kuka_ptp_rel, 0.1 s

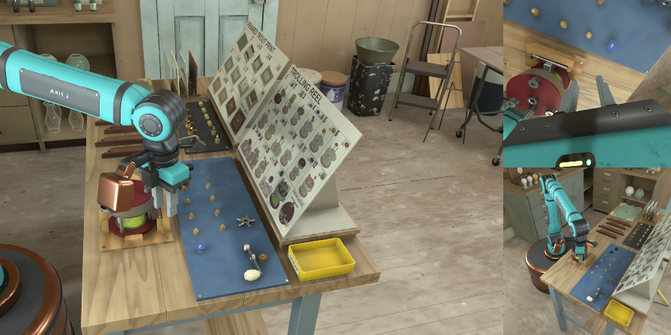R joints 52 6 92 0 82 115, 466 -520 111, 0 0 -100, 22 -97 0, 33. Camera 113 -1252 742, 53 65 -54, 80 -60 6

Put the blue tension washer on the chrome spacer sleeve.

PTP_REL {A1 -0.06, A2 1.51, A3 -0.87, A4 -0.04, A5 -0.59, A6 -3.76}
